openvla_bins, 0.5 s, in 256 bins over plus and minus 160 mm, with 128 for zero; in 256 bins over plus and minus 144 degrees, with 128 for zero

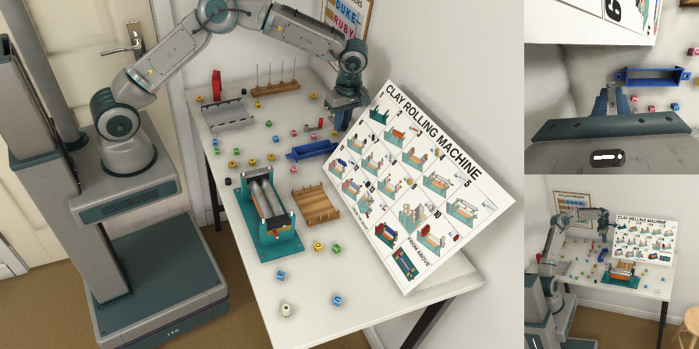R 233 -143 1147, 1 70 72, -92 29 -27, 15. Camera 796, 0 -70 -72

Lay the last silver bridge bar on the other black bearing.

61 117 49 128 111 111 0
